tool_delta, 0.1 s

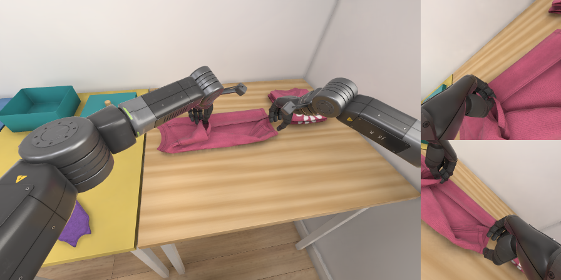R 242 420 476, -3 99 10, -31 -11 94, 25, tips 15 27 124, 21 67 125, 4 67 125, -12 67 122, -28 69 109. L -7 442 496, 1 100 -7, 17 -7 -98, 0, tips 15 -51 119, 22 -59 125, 4 -55 124, -12 -53 122, -28 -55 109. Base. Camera 477, 2 73 68, 100 -3 0

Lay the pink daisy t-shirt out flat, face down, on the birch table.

R501493511497501496501t500500500i500500500m500499500r500500500l500500500 L500500500t504480488i498519492m501505498r500499500 B500500500
